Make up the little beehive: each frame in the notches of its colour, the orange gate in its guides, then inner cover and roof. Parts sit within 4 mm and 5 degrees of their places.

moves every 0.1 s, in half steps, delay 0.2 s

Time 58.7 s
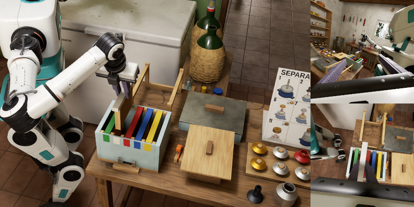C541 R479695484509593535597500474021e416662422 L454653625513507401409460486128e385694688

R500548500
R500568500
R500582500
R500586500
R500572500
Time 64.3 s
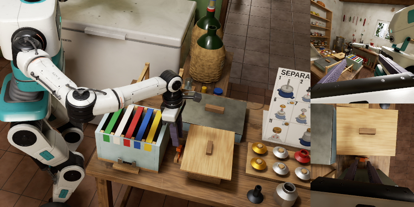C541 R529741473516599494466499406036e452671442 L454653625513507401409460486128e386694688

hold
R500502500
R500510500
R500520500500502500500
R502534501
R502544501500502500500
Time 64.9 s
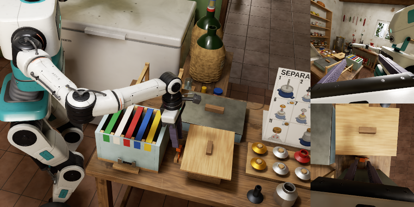C541 R529743473516598494466500406036e452672442 L454653625513507401409460486128e386694688

R502538501
R500526500
R500512500
hold
hold
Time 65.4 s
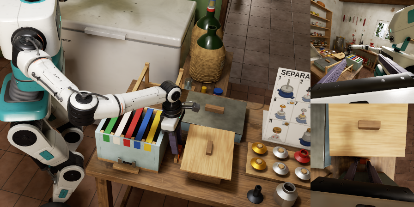C541 R529752473516599494465500406036e452675443 L454653625513507401409460486128e386694688

R498500499500500500464
hold
R500500500
hold
hold
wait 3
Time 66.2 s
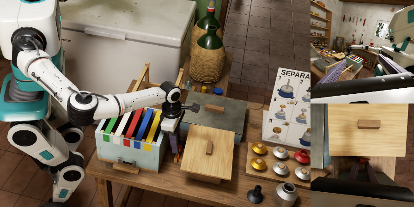C541 R529752473516598494465500406023e452675443 L454653625513507401409460486128e386694688

R500488500
R500472500
R500448500
R500428500
R500410500
R500400500
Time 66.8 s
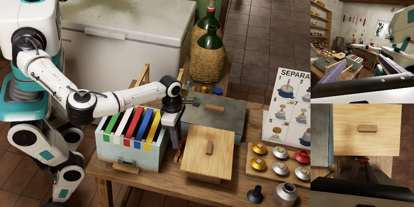C541 R529744473516598494465500406023e452673442 L454653625513507401409460486128e386694688

R498404499
R495416496
R483440490
R472460485500496500500
R473478486500486500500
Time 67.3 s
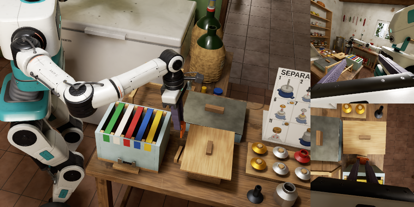C541 R528719473516598494465500406023e452666442 L454653625513507401409460486128e386694688

R479490488498476499500
R481494489496468499500
R477494488496464499500
R471494486496464499500
R467494484496464499500
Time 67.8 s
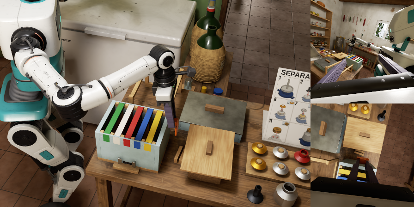C541 R521714469518598495485498401023e446664436 L454653625513507401409460486128e386694688

R467496481498464499500
R466498483498464499500
R464498481496464499500
R462498480496464499500
R461498479496464499500
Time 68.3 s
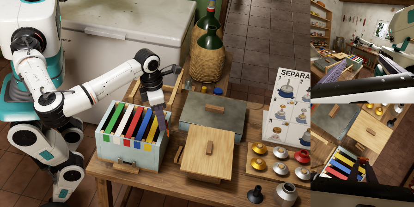C541 R512713464521598499520494402023e435664429 L454653625513507401409460486128e386694688

R461498479496464499500
R461498482496464499500
R461498482496464499500
R461498479497464500500
R461498479498464499500
